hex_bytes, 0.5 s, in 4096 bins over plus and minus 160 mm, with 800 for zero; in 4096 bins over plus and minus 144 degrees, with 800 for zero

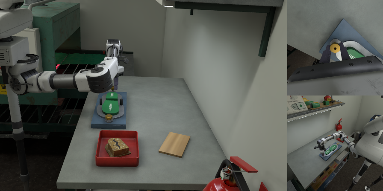R -136 545 1437, 0 100 0, 80 0 -60, 29. Base. Camera 607, 2 38 93, 100 -5 0

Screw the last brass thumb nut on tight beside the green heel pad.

8027FD8A0800800800DD7800800800
